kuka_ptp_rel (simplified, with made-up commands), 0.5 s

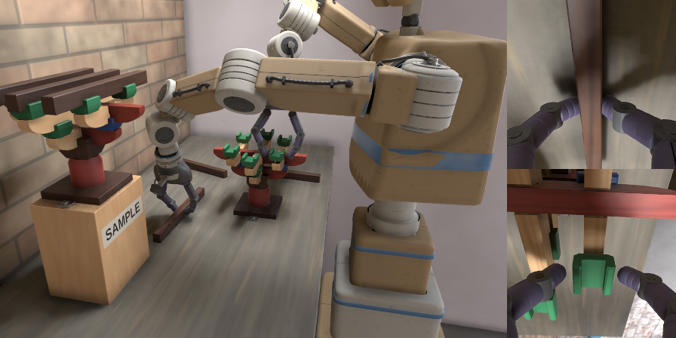R joints 127 -8 -101 99 -53 24 29, 292 74 181, 0 26 -97, -100 2 0, 44, tips 0 -30 146, 0 31 146. L joints 97 0 -129 45 -50 40 -35, 525 112 22, -2 -26 -97, 100 -6 0, 12, tips 0 14 145, 0 -14 146. Torso joints 430. Base. Camera 160 937 487, 20 -91 -37, -98 -22 1

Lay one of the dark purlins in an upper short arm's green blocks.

R: PTP_REL {A1 2.83, A2 2.71, A3 2.03, A4 0.27, A5 -1.30, A6 3.92, A7 -1.42}
R: GRIP(45.1)
R: SET_index({index_x 0.0, index_y -1.3, index_z 0.0})
L: PTP_REL {A1 3.66, A2 1.16, A3 1.47, A4 3.08, A5 -2.35, A6 0.46, A7 0.35}
L: GRIP(0.0)
